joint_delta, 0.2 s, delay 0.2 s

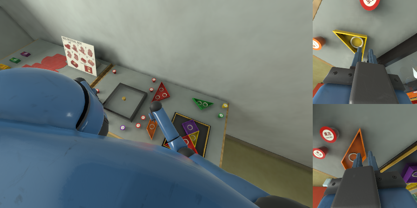R joints -53 18 80 0 -98 2, 366 155 57, 1 0 -100, 77 -63 0, 21. L joints 65 39 45 0 -84 -28, 321 729 53, 0 -1 -100, 60 -80 0, 21. Torso joints 722. Base. Camera 91 27 850, 45 20 -87, 41 -91 0

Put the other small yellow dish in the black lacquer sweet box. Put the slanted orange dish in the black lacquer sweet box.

R501502456500542499500 L500514438500549499500 B500500500
